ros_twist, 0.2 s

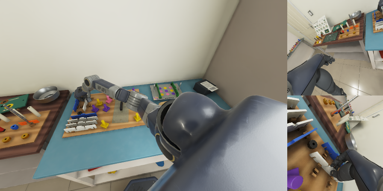R 750 -215 51, 31 -21 -93, 65 76 5, 2, tips 14 37 125, 24 54 126, 6 54 126, -10 40 66, -22 39 59. L 354 395 283, 0 0 -100, -100 0 0, 96, tips 15 12 123, 21 -106 124, 4 -106 125, -13 -107 122, -28 -104 102. Base. Head -52 44. Camera 83 -63 603, 44 -57 -70, -79 -62 0

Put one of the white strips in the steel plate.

right_twist: {linear: {x: 0.001, y: 0.002, z: 0.007}, angular: {x: 0.00, y: 0.00, z: 0.00}}
right_gripper: {position: 0.000}
right_thumb: {thumb_x: 0.010, thumb_y: 0.063, thumb_z: -0.029}
right_index: {index_x: -0.005, index_y: -0.032, index_z: -0.016}
right_middle: {middle_x: 0.001, middle_y: -0.026, middle_z: -0.018}
right_ring: {ring_x: 0.000, ring_y: 0.000, ring_z: -0.013}
right_little: {little_x: 0.001, little_y: 0.006, little_z: -0.013}
left_twist: {linear: {x: 0.000, y: 0.000, z: 0.000}, angular: {x: 0.00, y: 0.00, z: 0.00}}
left_gripper: {position: 0.096}
left_thumb: {thumb_x: 0.000, thumb_y: 0.000, thumb_z: 0.000}
left_index: {index_x: 0.000, index_y: 0.000, index_z: 0.000}
left_middle: {middle_x: 0.000, middle_y: 0.000, middle_z: 0.000}
left_ring: {ring_x: 0.000, ring_y: 0.000, ring_z: 0.000}
left_little: {little_x: 0.000, little_y: 0.000, little_z: 0.000}
cmd_vel: {linear: {x: 0.000, y: 0.000}, angular: {z: 0.00}}
head: {pan: 0.00, tilt: 0.00}
